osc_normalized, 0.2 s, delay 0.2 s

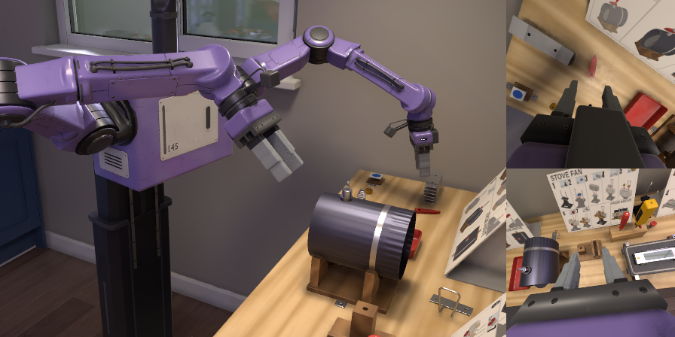R 527 -166 358, 69 14 -71, 20 -98 0, 42. L 518 558 138, 18 11 -98, 53 -85 0, 48. Base. Camera 983 -859 686, -56 74 -37, 79 62 3

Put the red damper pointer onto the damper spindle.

[0.000, 0.000, 0.000, 0.000, 0.000, 0.000, 0.11, 0.015, 0.004, -0.214, 0.000, 0.000, 0.000, -0.03, 0.000, 0.000, 0.000]
